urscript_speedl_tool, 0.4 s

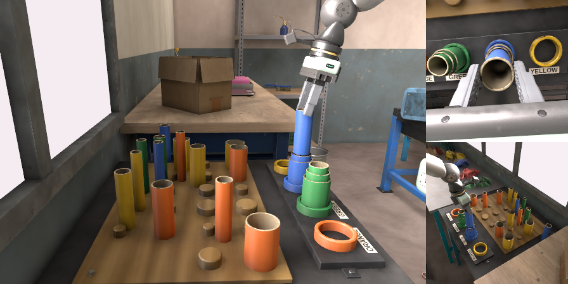R 221 150 747, -25 97 -2, -4 1 100, 40. Base. Camera 363, 0 30 95, 100 0 0

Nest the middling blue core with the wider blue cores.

speedl(in_tool([-0.019, 0.001, 0.073, 0.00, 0.00, 0.00]), a=5)
rq_move(167)
set_base([0.000, 0.000, 0.000])
